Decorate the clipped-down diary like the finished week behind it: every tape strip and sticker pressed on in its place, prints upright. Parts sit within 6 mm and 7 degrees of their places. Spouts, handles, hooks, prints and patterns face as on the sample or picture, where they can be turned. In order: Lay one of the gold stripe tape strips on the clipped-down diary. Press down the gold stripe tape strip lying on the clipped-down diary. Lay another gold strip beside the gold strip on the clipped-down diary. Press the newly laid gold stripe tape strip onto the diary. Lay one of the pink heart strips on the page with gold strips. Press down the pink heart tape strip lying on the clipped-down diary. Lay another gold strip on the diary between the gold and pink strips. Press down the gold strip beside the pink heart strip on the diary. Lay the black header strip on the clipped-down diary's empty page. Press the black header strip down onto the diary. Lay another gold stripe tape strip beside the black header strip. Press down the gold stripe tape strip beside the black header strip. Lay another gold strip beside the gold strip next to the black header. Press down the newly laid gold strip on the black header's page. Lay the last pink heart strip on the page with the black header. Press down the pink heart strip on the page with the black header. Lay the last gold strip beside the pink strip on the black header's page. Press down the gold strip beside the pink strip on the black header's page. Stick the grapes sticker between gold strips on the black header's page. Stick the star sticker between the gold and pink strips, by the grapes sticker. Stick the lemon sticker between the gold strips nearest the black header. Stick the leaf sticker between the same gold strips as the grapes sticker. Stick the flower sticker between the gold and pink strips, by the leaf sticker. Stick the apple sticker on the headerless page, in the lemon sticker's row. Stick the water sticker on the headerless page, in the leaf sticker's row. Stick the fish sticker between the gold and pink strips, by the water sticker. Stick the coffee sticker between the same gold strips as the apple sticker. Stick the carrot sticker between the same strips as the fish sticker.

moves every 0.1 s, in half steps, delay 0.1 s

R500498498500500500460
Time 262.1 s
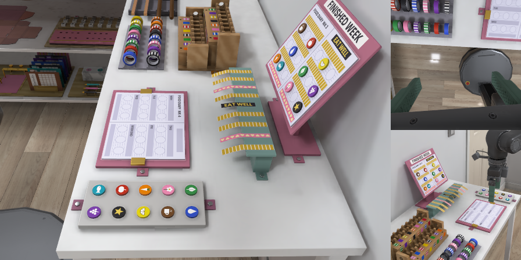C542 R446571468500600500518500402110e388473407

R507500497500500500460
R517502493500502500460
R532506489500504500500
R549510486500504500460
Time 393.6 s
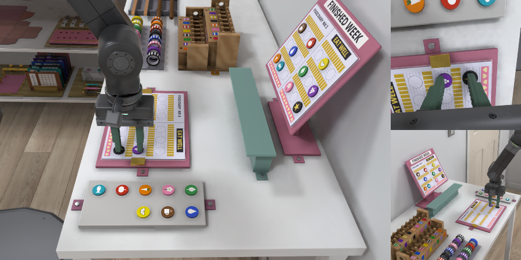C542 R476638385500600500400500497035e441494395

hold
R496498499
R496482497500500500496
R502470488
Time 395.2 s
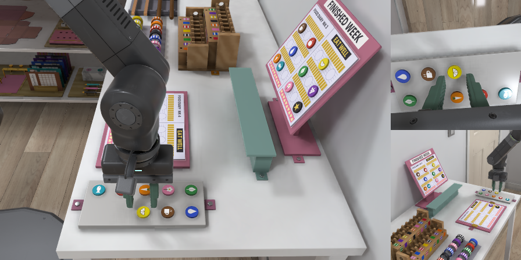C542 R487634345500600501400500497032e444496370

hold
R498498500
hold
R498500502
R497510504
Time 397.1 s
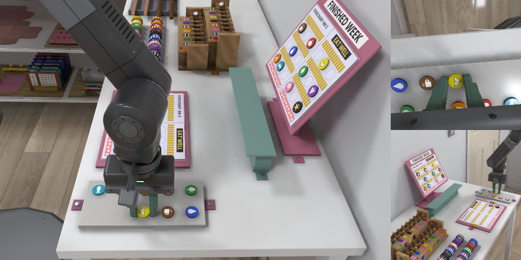C542 R488639345500600500400500496024e448500369

R490498500501500496500
R486496500501500494500
R486496502499500494500
R494496501500500490500
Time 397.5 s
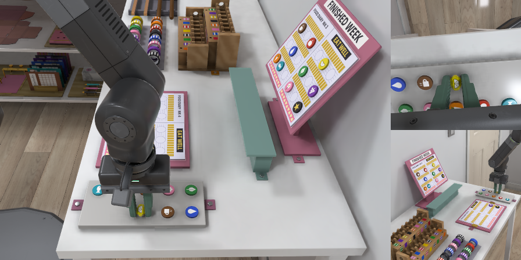C542 R486638344503600500400503497017e447499368

R498496502500500490500
R498498500501500494500
hold
hold
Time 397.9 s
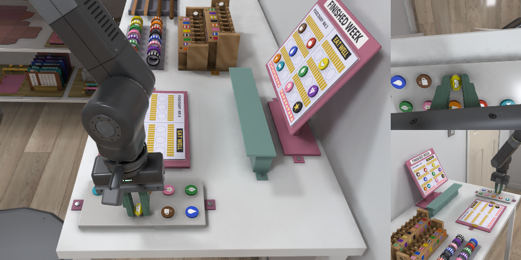C542 R486638344509600500400509497017e445497368

R498498502
R499490506500500500506
R499472516
R501464531500500502500
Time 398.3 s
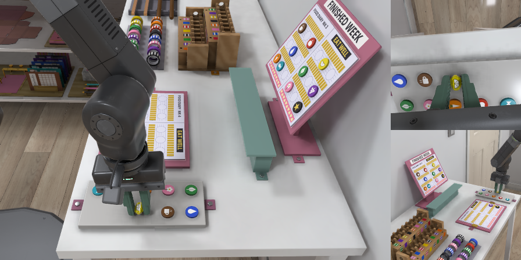C542 R486637345508600500400508497017e445497368

R503472551
R508486570499500504500
R508494585499500504500
R509498593499500504500
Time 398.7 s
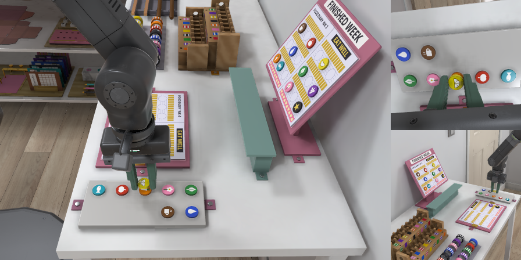C542 R488632357506600500400506497023e441493376

R508500595501500504500
R511500593501500504500
R509500593
R509500589500500502500
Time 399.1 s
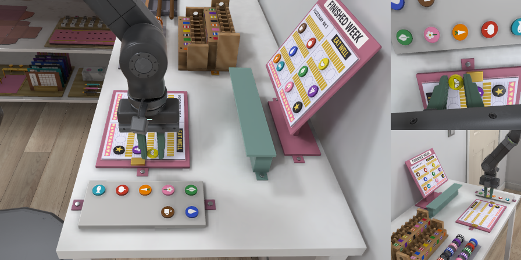C542 R490632378503600500400503497023e442494388

R508502574499500504500
R506504558501500504500
R503506539
R500506522
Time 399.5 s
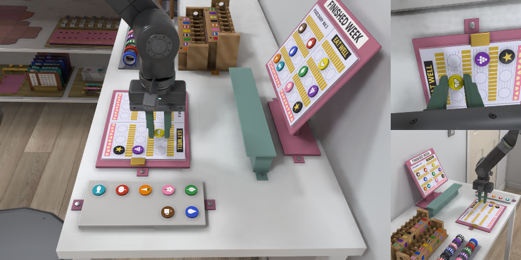C542 R492633393500600500400500497023e443495398

R498504510
hold
hold
hold
hold
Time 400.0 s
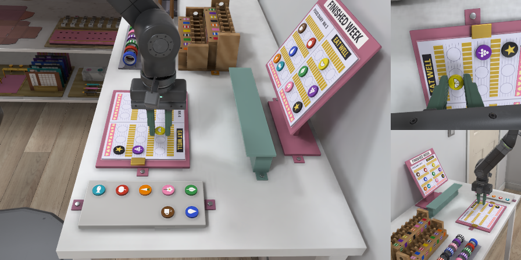C542 R492634395500600500400500497023e443496400

hold
R500498498
hold
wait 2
R498510500
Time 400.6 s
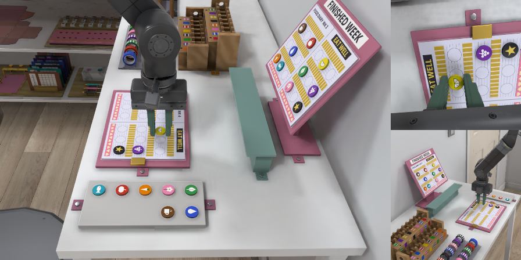C542 R492634395500600500400500497023e443496400

R498520500
R498522500
R498516500500500500513
R498508500
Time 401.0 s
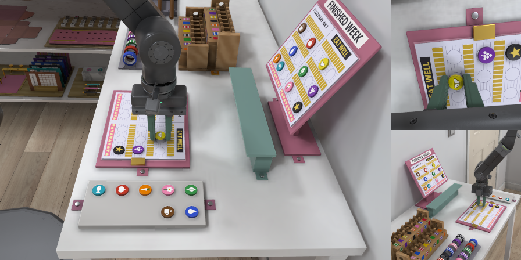C542 R492638395500600500400500497023e445498400

hold
hold
hold
R498490498
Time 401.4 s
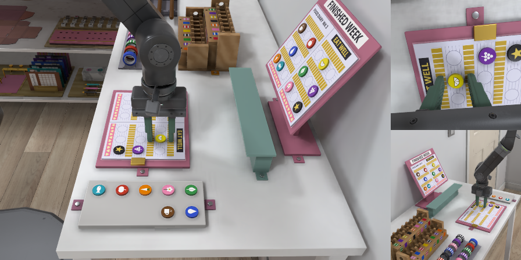C542 R492638395500600500400500497036e446499400

R502482498
R514482500
R524490502501500496500
R524498500
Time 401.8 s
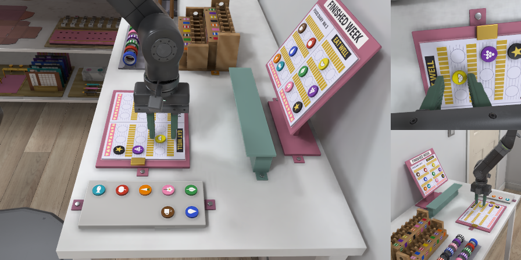C542 R494636395501600500400501497036e445498400

R518504499
R510510500500500498500
R500514500
R496512499
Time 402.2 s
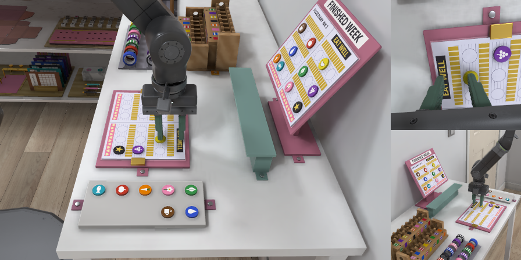C542 R498637395502600500400502497036e447500400

R498510500
R498514500499500506500
R498516500498500510500
R498516500499500504500
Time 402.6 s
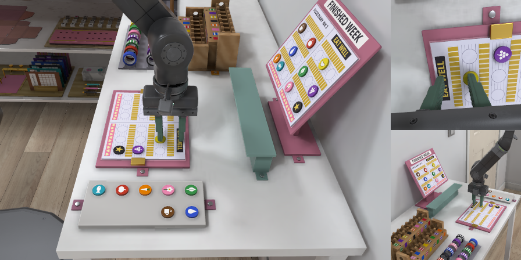C542 R498638395499600500400499497036e448501400

R498516500501500496500
hold
hold
R498500500
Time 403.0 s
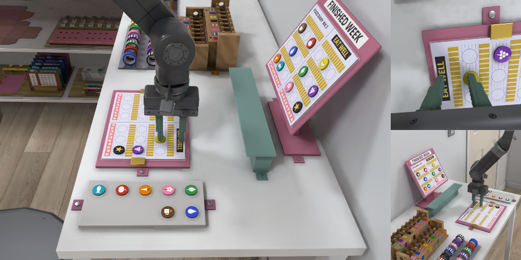C542 R498638395499600500400499497036e449501400

R498482498500500498496
R500470488
R504468476
R511478459
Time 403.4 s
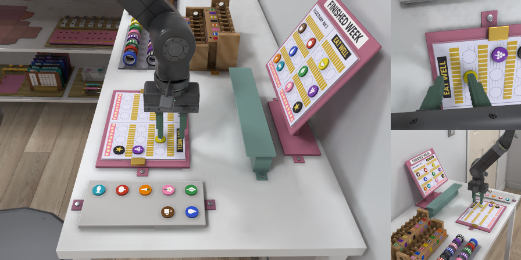C542 R498634393499600500400499497032e447499399

R518486444
R522494429
R524498419
R527502415
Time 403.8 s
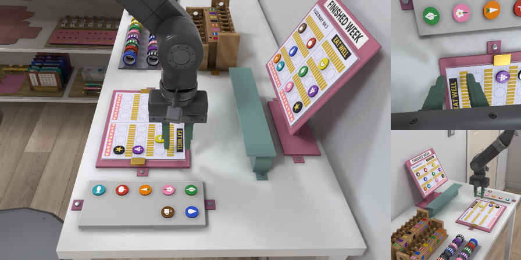C542 R502632380499600500400499497032e447499392

R527504415
R523506427
R516508442
R509510459
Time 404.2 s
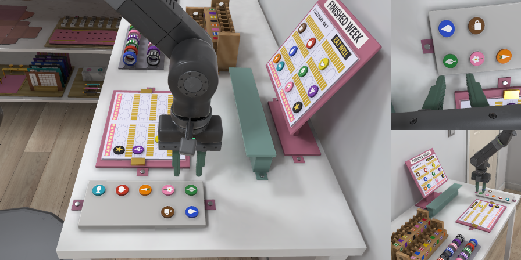C542 R508633363499600500400499497032e451502382

R507510473
hold
R500500498
hold
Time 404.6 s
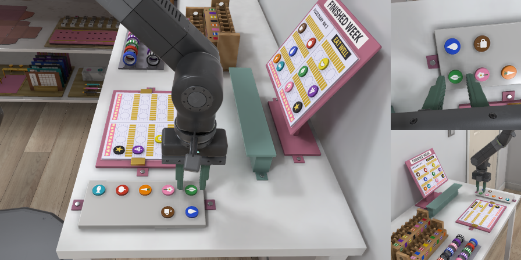C542 R510635358499600500400499497032e454505378

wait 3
R498500502
hold
hold
R498498502
hold
hold
R498510502
R500520502
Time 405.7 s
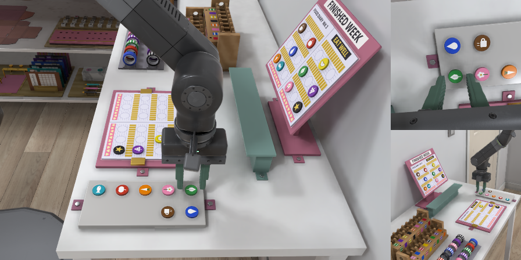C542 R510635358500600500400500497032e454505378

R500518502
R500510500
R498504500
hold
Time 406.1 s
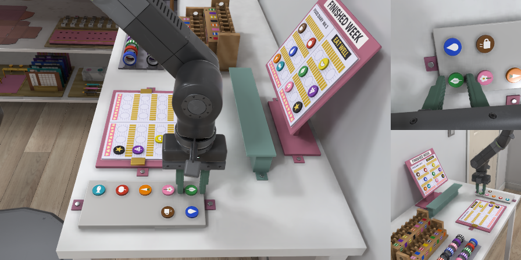C542 R510639358499600500400499497032e456507378

R498500502500500498485
hold
hold
hold
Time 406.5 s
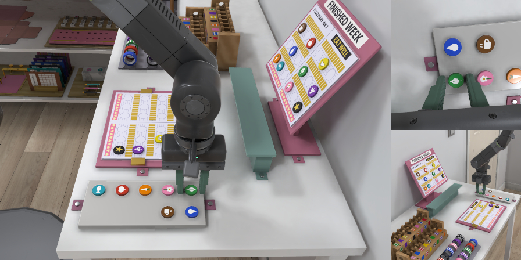C542 R510639358500600500400500497031e455507378

hold
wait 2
R494498501
R492498501
R488498500498500498500
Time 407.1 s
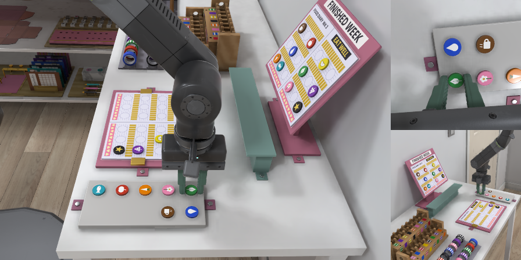C542 R510639358500600500400500497024e455507378

R486498500499500496500
R486496502501500492500
R496496501500500488500
R498496500500500488500
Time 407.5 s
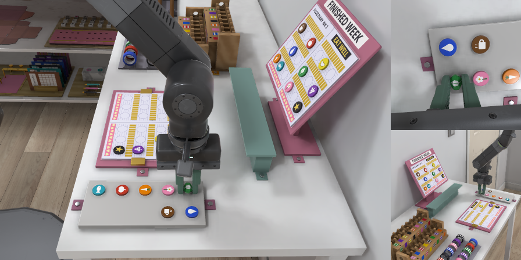C542 R508638358504600500400504497017e454505378

R498496500500500490500
R496496499499500494500
hold
R500498502500500498500
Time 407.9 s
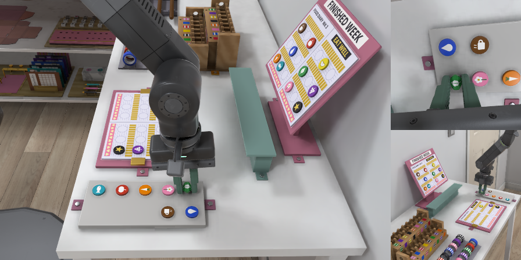C542 R508638358511599500401511497017e452503378

hold
hold
R490480510500500502505
R484464524
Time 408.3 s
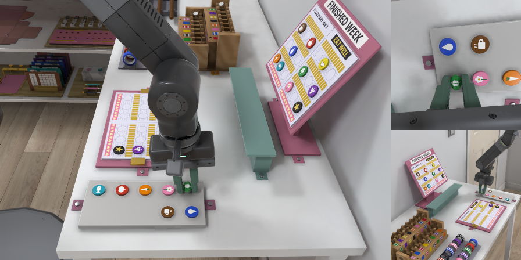C542 R508638358512599500401512497017e452503378

R473468542499500504500
R464482559
R455492572501500504500
R450496581501500506500
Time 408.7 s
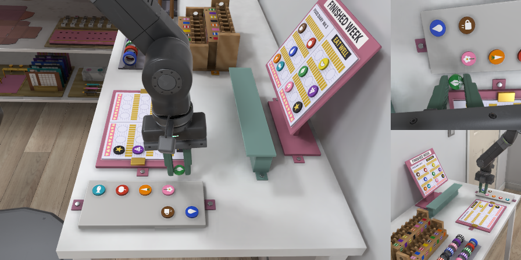C542 R503632367509600500400509497022e447498383

R447500584501500506500
R447502584499500506500
R447500582
R450500581501500504500
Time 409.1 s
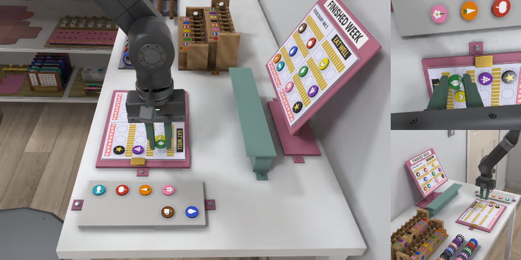C542 R492632385505600499400505497022e442494394

R456502570501500506500
R464504557501500506500
R473506540
R481506525502500502500
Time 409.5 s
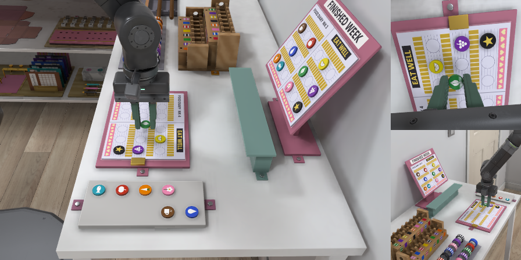C542 R483633400501600499400501497022e438493403

R490504510
hold
R498500500
hold
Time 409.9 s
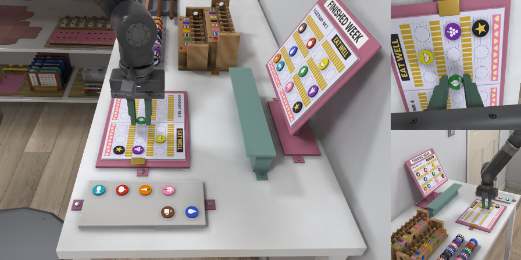C542 R480634404500600500400500497022e437493406

R500500500
R500510498
R498520498
R498520498
R498514500500500500514
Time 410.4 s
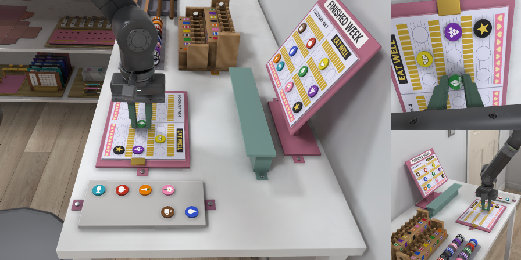C542 R480637403500600500400500497022e439495406

R498508500
hold
hold
hold
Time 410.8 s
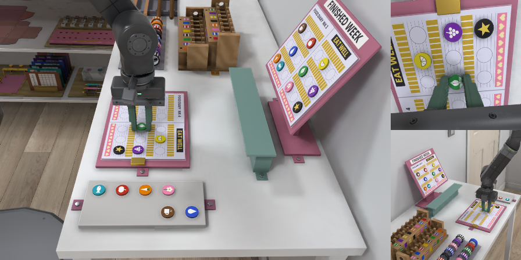C542 R480638403500600500400500497022e441496407

hold
hold
hold
hold
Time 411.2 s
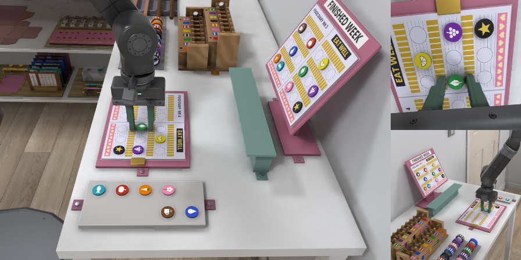C542 R480638403500600500400500497036e441496407

hold
hold
R500490500
R502482498
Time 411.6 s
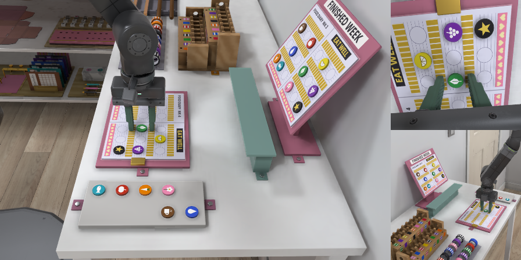C542 R480638403500600500400500497036e441496407

R514484498500500498500
R524490500501500496500
R524498502
R516504501498500498500
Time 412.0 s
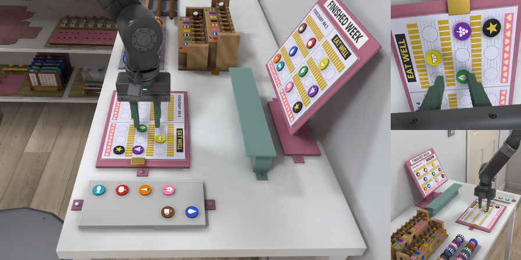C542 R484635404502600500400502497036e440495406

R508510499
R502514500500498498500
R500512500
R498512498500500500500
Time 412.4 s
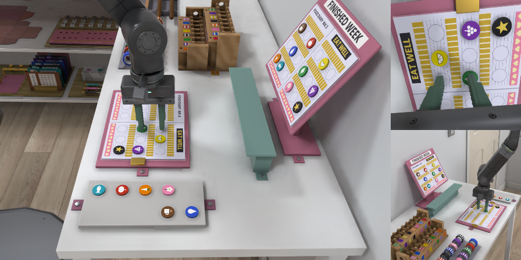C542 R486637404503600500400503496036e442497406

R498514498499500506500
R498518498500500510500
R498518498499500504500
R498516500499500496500
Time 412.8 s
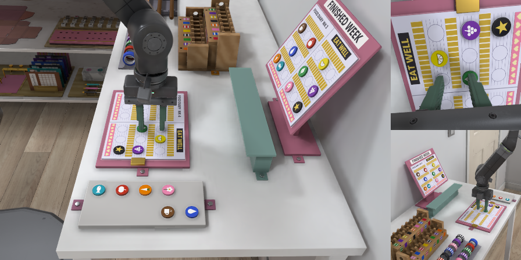C542 R486638404497600500400497496037e443498406

hold
R498516500501500496500
hold
hold
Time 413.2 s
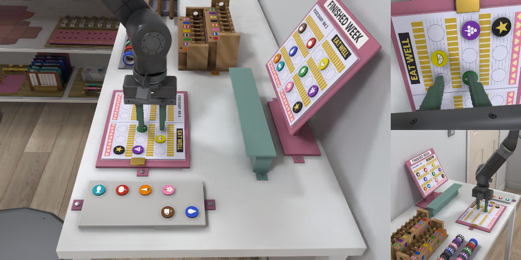C542 R486638404499600500400499496037e443498406

R498500498
R499484496500500498495
R500470486
R505468470
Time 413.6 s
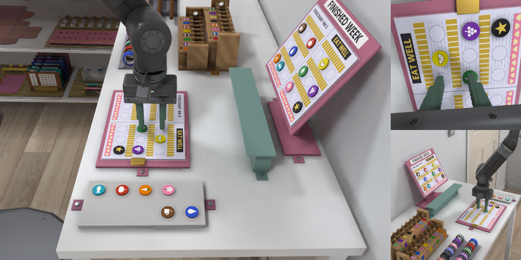C542 R487636403499600500400499496036e442497406

R511478449
R518486430
R523492411
R525498399
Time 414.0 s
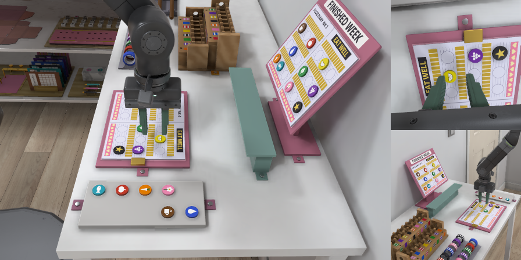C542 R490632391500600500400500496032e441494399

R528502393
R526504395
R524508409
R519508426
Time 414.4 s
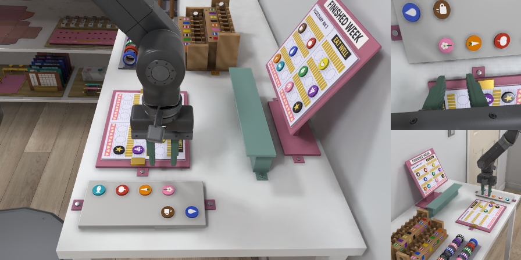C542 R496632368500600501400500496032e445497385

R513510449
R507510469
R502506486
hold
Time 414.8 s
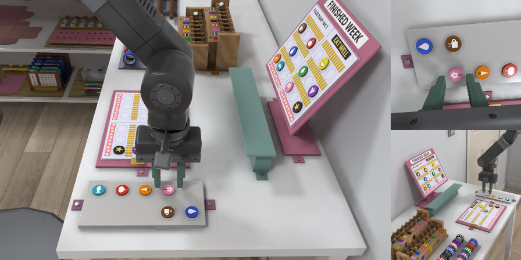C542 R499635358500600500400500496032e449500378

hold
hold
R498510500
R498520500
R498518500500502500500
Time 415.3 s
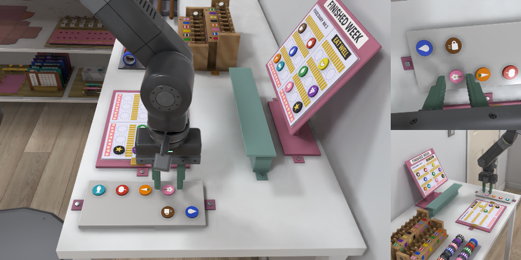C542 R499636358500600500400500496032e450501378

R498510502
hold
hold
R498500500500500500485
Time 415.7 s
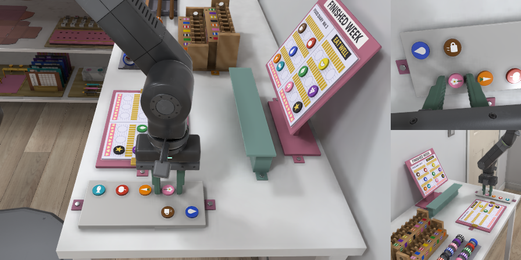C542 R498639358500600500400500497032e451502377

hold
hold
hold
hold
hold
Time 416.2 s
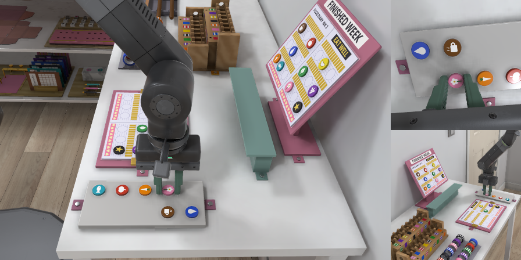C542 R498639358499600500400499497024e451502377

hold
R494498501
R492498501
R492498501499500496500
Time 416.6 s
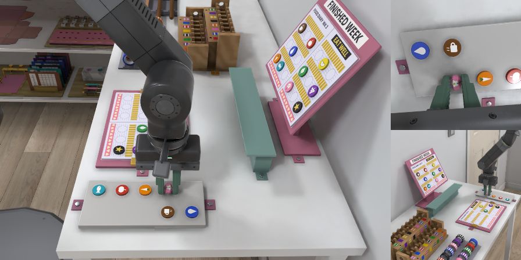C542 R498639358500600500400500497017e451502377

R492498501499500494500
R494496501499500492500
R496496499500500490500
R498496500500500488500
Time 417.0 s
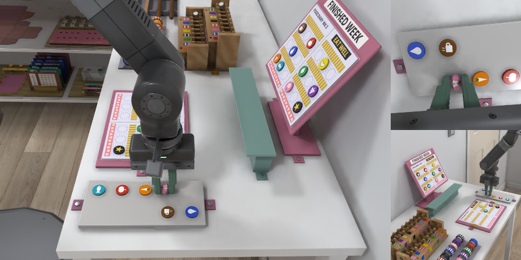C542 R497638358504600500400504497017e450501377

R496496499502500488500
hold
hold
R500498502
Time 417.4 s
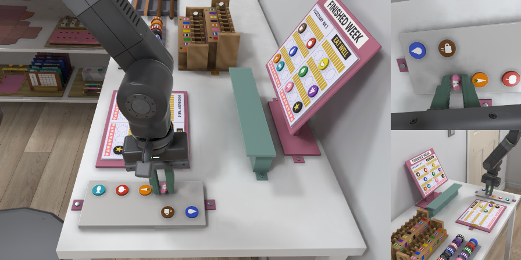C542 R496638358511599501401511497017e448499377

hold
hold
R492480511500500500506
R483464526500500502500
R472468544
